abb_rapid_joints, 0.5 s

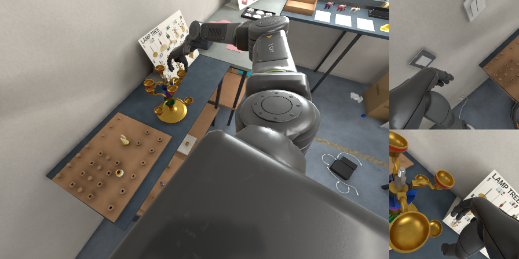R joints 75 73 -93 60 120 -42 -42, 497 -580 184, 0 0 -100, 97 24 0, 57, tips 15 11 124, 24 83 125, 6 83 126, -10 40 66, -22 39 60. L joints 101 44 -57 93 83 -116 46, 445 241 541, -26 0 -97, -97 0 26, 96, tips 15 12 123, 21 -106 124, 4 -106 125, -13 -107 122, -28 -104 102. Torso joints 380. Base. Head -55 57. Camera 33 -60 699, 31 -44 -84, -82 -58 0
T_ROB_R: MoveAbsJ [74.6,72.8,-92.6,59.7,119.9,-41.7,-41.9], vmax, fine, tool0;
T_ROB_R: g_MoveTo 57.4;
T_ROB_R: Set_thumb [15.0,10.6,124.5];
T_ROB_R: Set_index [23.6,82.9,125.4];
T_ROB_R: Set_middle [6.0,83.2,125.5];
T_ROB_R: Set_ring [-9.8,40.3,65.7];
T_ROB_R: Set_little [-21.6,38.9,59.7];
T_ROB_L: MoveAbsJ [101.4,44.2,-57.1,93.4,83.3,-115.6,45.5], vmax, fine, tool0;
T_ROB_L: g_MoveTo 96.0;
T_ROB_L: Set_thumb [15.0,12.0,123.1];
T_ROB_L: Set_index [21.1,-105.6,124.2];
T_ROB_L: Set_middle [4.0,-106.2,125.3];
T_ROB_L: Set_ring [-12.6,-106.9,121.5];
T_ROB_L: Set_little [-28.1,-104.4,102.2];
Set_torso [379.9];
Set_base [0.0,0.0,0.0];
Set_head [-54.9,57.0];

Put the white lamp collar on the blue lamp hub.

T_ROB_R: MoveAbsJ [74.2,73.7,-94.8,63.1,119.6,-38.1,-40.0], vmax, fine, tool0;
T_ROB_R: g_MoveTo 57.8;
T_ROB_R: Set_thumb [15.1,10.4,124.5];
T_ROB_R: Set_index [23.6,83.1,125.4];
T_ROB_R: Set_middle [6.8,83.7,124.8];
T_ROB_R: Set_ring [-9.8,40.1,65.0];
T_ROB_R: Set_little [-20.6,39.0,59.7];
T_ROB_L: MoveAbsJ [101.3,44.2,-57.1,93.4,83.2,-115.5,45.6], vmax, fine, tool0;
Set_torso [380.8];
